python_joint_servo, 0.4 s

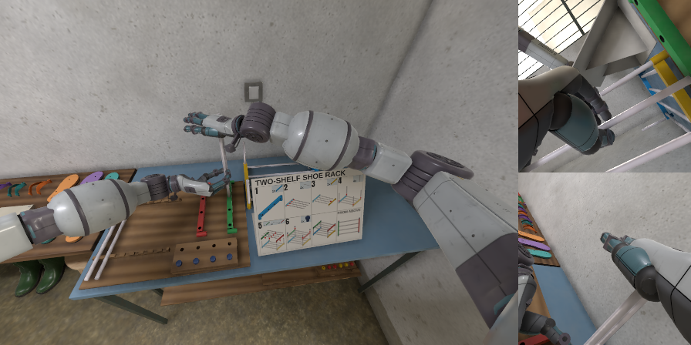R joints 86 35 -71 110 42 -44 34, 736 98 312, 33 32 -89, 61 65 46, 35, tips 73 128 92, 37 177 119, 6 190 126. L joints 80 52 -89 91 3 46 -29, 715 72 184, 68 -74 0, 74 68 0, 16, tips 22 -41 153, 30 -77 154, 6 -77 154. Torso joints 514. Base. Head -7 43. Camera 170 -10 691, 72 -9 -69, -12 -99 0
right.servo_j([1.493, 0.611, -1.231, 1.914, 0.741, -0.774, 0.599])
right.gripper.move(0.035)
right.move_thumb(0.073, 0.128, 0.092)
right.move_index(0.037, 0.177, 0.119)
right.move_middle(0.006, 0.190, 0.126)
left.servo_j([1.390, 0.906, -1.552, 1.593, 0.048, 0.801, -0.510])
left.gripper.move(0.016)
left.move_thumb(0.022, -0.041, 0.153)
left.move_index(0.030, -0.077, 0.154)
left.move_middle(0.006, -0.077, 0.154)
torso.move(0.514)
base.move(0.000, 0.000, 0.000)
head.move(-0.121, 0.759)

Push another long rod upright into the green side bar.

right.servo_j([1.463, 0.610, -1.227, 1.905, 0.707, -0.740, 0.610])
right.move_thumb(0.072, 0.129, 0.092)
right.move_index(0.038, 0.177, 0.120)
right.move_middle(0.006, 0.190, 0.125)
left.servo_j([1.397, 0.905, -1.551, 1.590, 0.047, 0.803, -0.505])
left.gripper.move(0.021)
left.move_thumb(0.022, -0.038, 0.153)
left.move_index(0.030, -0.079, 0.154)
left.move_middle(0.006, -0.079, 0.154)
torso.move(0.513)
